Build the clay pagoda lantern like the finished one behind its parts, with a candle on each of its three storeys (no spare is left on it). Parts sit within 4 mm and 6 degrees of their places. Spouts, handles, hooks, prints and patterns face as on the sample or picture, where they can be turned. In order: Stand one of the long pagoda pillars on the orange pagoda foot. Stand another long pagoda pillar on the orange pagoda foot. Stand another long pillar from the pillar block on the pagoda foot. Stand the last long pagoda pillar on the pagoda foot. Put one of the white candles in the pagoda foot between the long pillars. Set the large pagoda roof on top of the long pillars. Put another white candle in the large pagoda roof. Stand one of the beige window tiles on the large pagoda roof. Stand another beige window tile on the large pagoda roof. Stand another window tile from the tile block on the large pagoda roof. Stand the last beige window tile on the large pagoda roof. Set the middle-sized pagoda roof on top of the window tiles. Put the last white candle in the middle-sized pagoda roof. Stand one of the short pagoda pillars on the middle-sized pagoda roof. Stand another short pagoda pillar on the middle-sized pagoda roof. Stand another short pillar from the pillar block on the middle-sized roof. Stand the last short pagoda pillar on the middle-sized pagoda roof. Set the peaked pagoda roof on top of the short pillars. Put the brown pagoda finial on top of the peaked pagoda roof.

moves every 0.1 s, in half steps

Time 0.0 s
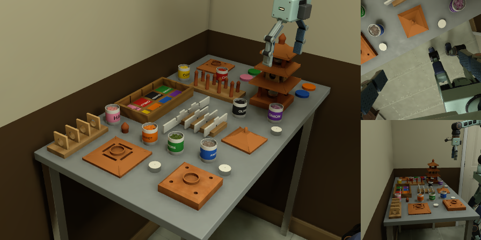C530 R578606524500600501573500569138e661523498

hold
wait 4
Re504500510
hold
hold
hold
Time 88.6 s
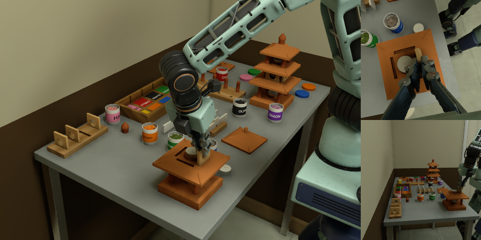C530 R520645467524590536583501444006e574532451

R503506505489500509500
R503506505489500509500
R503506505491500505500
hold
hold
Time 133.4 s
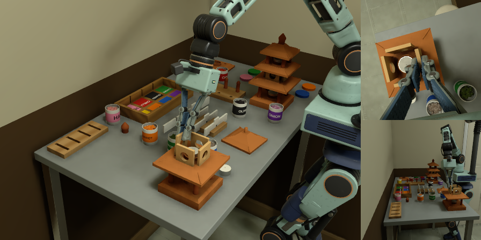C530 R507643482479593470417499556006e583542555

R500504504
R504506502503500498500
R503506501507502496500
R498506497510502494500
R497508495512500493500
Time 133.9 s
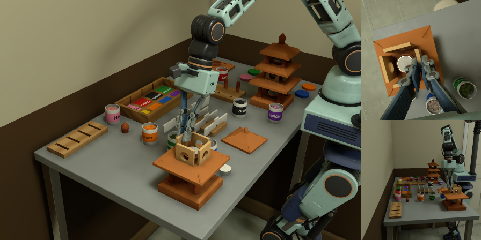C530 R508645482481595474418499557006e582543552

R496508493510498494500
R497506495507500496500
R499504498503500498500
hold
hold
R500504500500500500514
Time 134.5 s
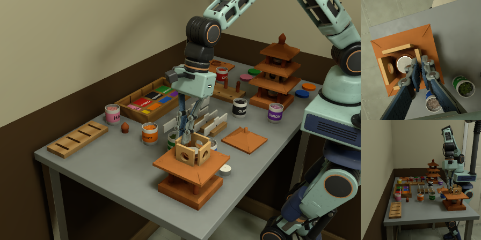C530 R507646481485597480417499556006e579546548

hold
hold
R499498498
hold
hold
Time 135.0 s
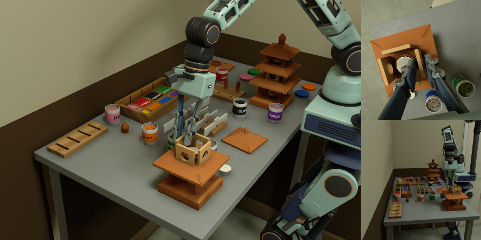C530 R507646481485597480418499557020e579546548

R500484500
R500466504
R503444517
R507434537499502498540
R513444566499504498540
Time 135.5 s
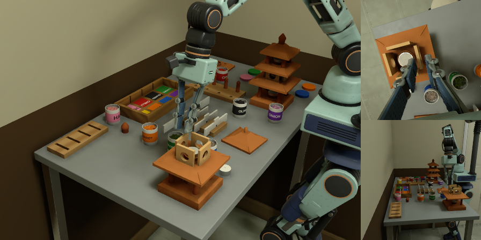C530 R508635485485597480418499557023e584542551

R517466594502506499538
R520486608502512499500
R521500605502518496500
R519510606502522496500
R520516611504524495500
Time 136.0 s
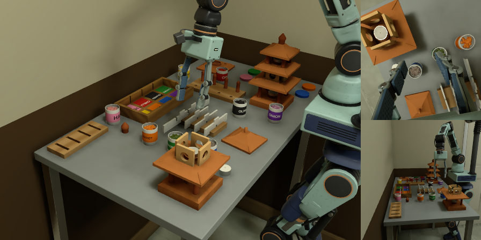C530 R513632512483597483426499567061e598533561

R521516610504526495500
R519514606504526495500
R520514608504526495500
R520516608502526496500
R519516606502526496500
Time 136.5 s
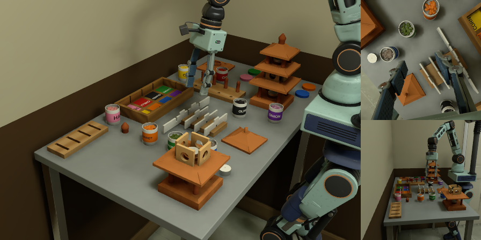C530 R518635540484598489443500582061e608529566

R519514606504526495500
R520514608504524495500
R520516611502526496500
R520516608502526496500
R520516608501526495500
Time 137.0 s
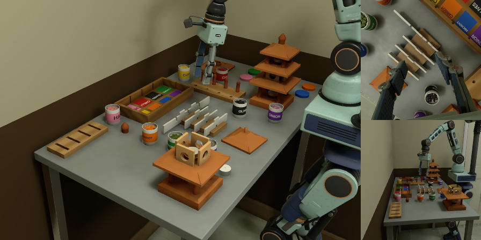C530 R525640572485599495467500594061e611528570

R520516608501526495500
R520516611502526496500
R521514610502526496500
R519514606501526495500
R520516608501526495500
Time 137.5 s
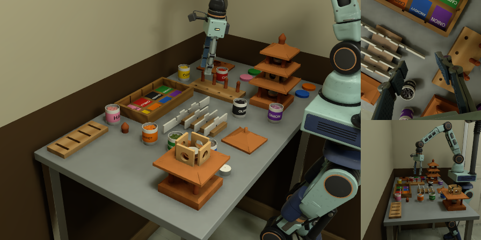C530 R531644601489599498490501600061e610531578

R520516611501526495500
R520514608502526496500
R519516606502526496500e490522547
R519516606500526496500
R520516608500526496500
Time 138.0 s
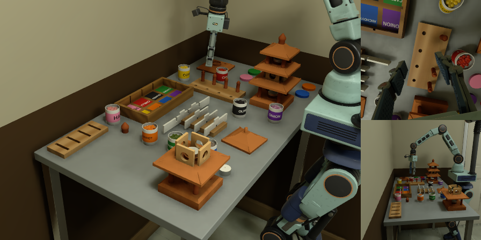C530 R536648628493600501513500599061e607537591

R521516610500526496500
R520516608501526497500
R521516605501524497500
R520516608500524496500
R520516608500526496500
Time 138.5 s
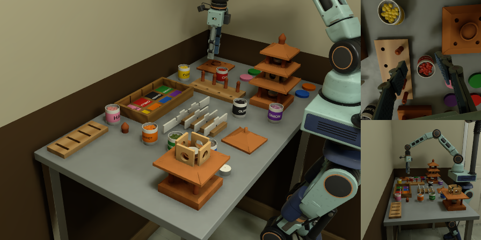C530 R542652661497600500538501592061e603549605

R519518606501526497500
R520524604501520497500
R519532597499516498500
R513544575500510500500
R509548552503506501500
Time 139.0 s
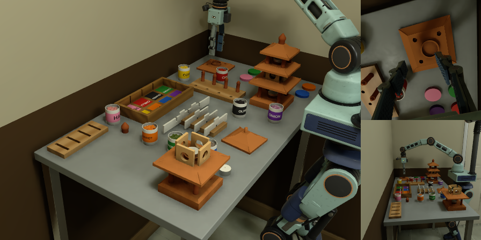C530 R548660687500600499554501584061e599568620

R503538526
R502526511
R499512503
R500504500
hold
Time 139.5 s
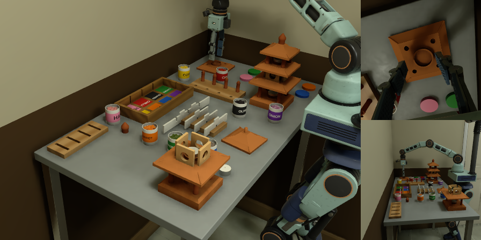C530 R548667690500600500555500584061e598573622

hold
R504516502499498498500
R508530502
R506532503
R503522501
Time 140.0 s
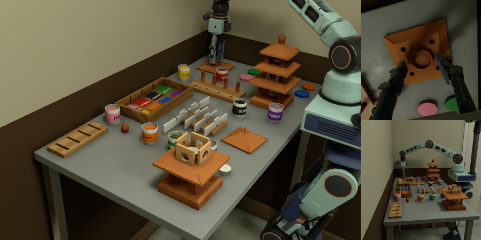C530 R549671691500600499554500584061e598575624

R500516500
R500510500500500500479
R500504500
R500502500
hold
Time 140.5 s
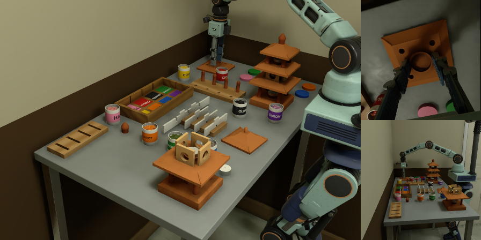C530 R549674691500600500554500584047e598576624

hold
hold
hold
R500486500500500500490
R500464500
R499428498
